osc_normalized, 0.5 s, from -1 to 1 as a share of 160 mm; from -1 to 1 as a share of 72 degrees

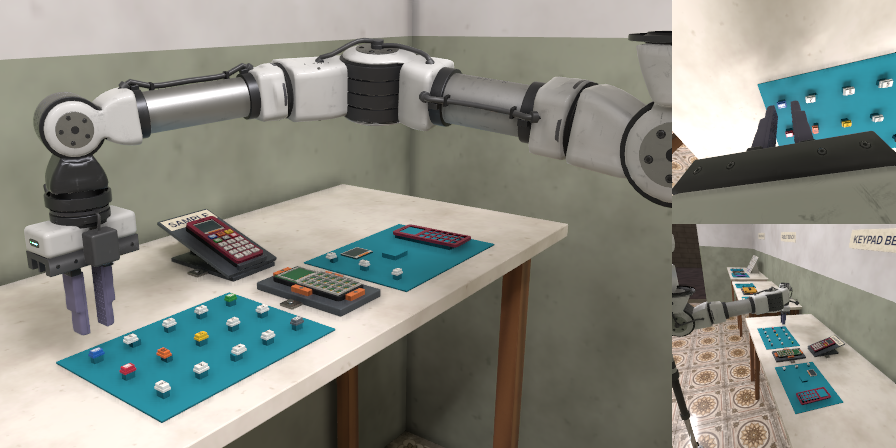R 767 348 54, 1 0 -100, 1 -100 0, 20. Base. Camera 75 740 386, 61 -74 -29, -77 -64 -1

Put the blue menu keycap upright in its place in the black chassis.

[-0.035, 0.022, -0.134, 0.000, 0.000, 0.000, 0.63, 0.000, 0.000, 0.000]
